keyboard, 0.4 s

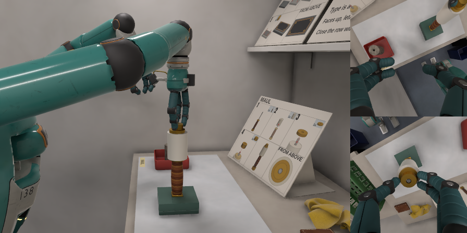R 6 187 848, -1 100 0, 29 0 96, 34, tips 0 -26 146, 12 25 147, -12 25 147. L -104 132 1045, 27 95 -13, -38 -1 -93, 50, tips 0 34 131, 12 -33 132, -12 -33 132. Base. Camera 1247, 0 20 98, 100 0 0

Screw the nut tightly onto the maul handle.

R> d1 w1 i1 q49
